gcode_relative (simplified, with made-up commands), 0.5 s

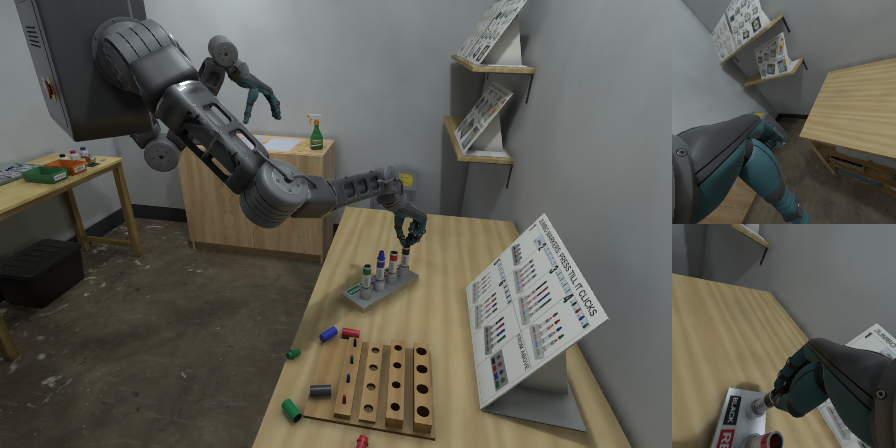R 605 -435 142, 0 -1 -100, 93 -36 0, 7, tips 15 35 124, 24 56 125, 7 58 124, -10 43 56. L 455 69 421, 0 0 -100, -100 0 0, 96, tips 15 12 123, 21 -106 124, 4 -106 125, -13 -107 122. Camera -189 -1026 669, 59 67 -44, 76 -65 2

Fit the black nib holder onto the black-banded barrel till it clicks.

T1 G91 G1 X-4.4 Y0.2 Z-14.6 A0.2 B0.7 C0.1 S0.0
T1 M100 (middle) -0.7 0.4 1.4
